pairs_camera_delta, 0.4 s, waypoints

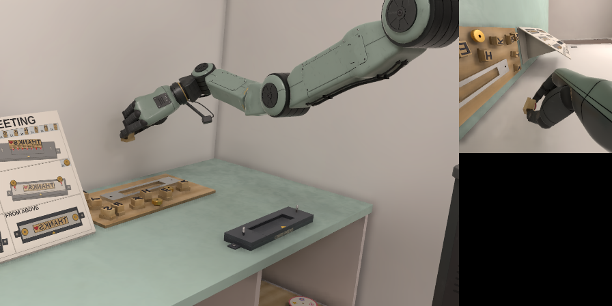R -278 -58 1744, -70 46 54, -52 18 -83, 10, tips 19 36 148, 21 76 150, 8 54 76, -14 52 67. Base. Camera 585, 8 -96 -26

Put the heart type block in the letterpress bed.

position x=+0 y=+0 z=+0 grip=-10 thumb thumb_x=+2 thumb_y=+17 thumb_z=-5 index index_x=+2 index_y=-17 index_z=-5 middle middle_x=+0 middle_y=+0 middle_z=+1 ring ring_x=+0 ring_y=+0 ring_z=+0 | base forward=-52 left=+0 turn_left=+0.0
